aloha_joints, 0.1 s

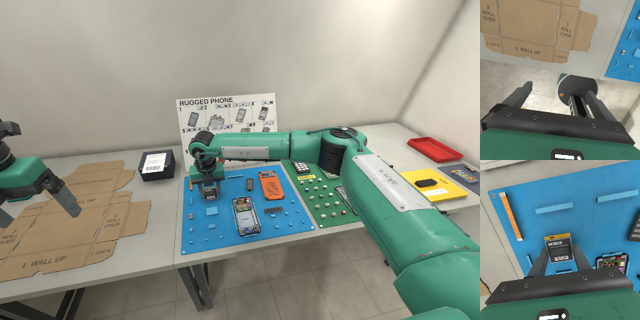R joints 86 15 -96 82 -93 83 67, 624 0 21, 0 0 -100, 1 -100 0, 49. L joints 104 69 -82 125 -73 104 -121, 432 324 236, 0 0 -100, 0 -100 0, 110. Torso joints 601. Base. Camera 140 -15 551, 77 -15 -62, -19 -98 0
[1.818, 1.209, -1.429, 2.187, -1.279, 1.819, -2.120, 1.00, 1.501, 0.256, -1.669, 1.431, -1.631, 1.447, 1.176, 0.44, 0.601, 0.000, 0.000, 0.000]

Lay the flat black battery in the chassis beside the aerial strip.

[1.818, 1.209, -1.429, 2.188, -1.279, 1.819, -2.120, 1.00, 1.503, 0.256, -1.667, 1.432, -1.629, 1.450, 1.177, 0.40, 0.601, 0.000, 0.000, 0.000]
